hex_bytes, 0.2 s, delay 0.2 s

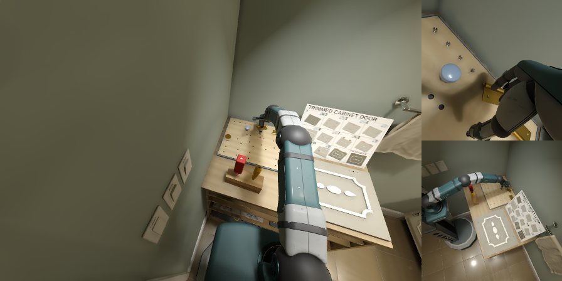R 329 772 723, -2 99 -12, 19 12 97, 48, tips 15 4 124, 15 90 126, 6 43 74. Base. Camera 837, 0 78 62, 100 0 0

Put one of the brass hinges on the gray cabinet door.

7A888E81C76370D6F7B058048517D78087D681D800800800800800800
